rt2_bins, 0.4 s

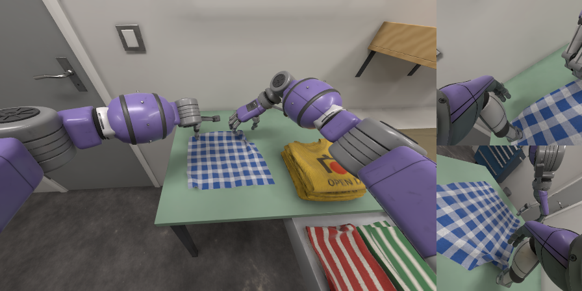R 676 -109 864, 29 2 -96, -16 99 -3, 69, tips 15 5 124, 21 89 126, 4 89 125, -13 89 122. L 675 94 862, 20 4 -98, -96 -18 -21, 69, tips 15 -5 124, 21 -88 126, 4 -89 125, -13 -89 121. Base. Head 0 45. Camera 186 0 1251, 71 0 -71, 0 -100 0

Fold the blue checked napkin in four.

0 127 128 144 130 137 116 72 128 128 128 128 128 128 128 128 128 128 128 128 128 128 144 128 133 126 71 128 128 128 128 128 128 128 128 128 128 128 128 128 128 128 128 128
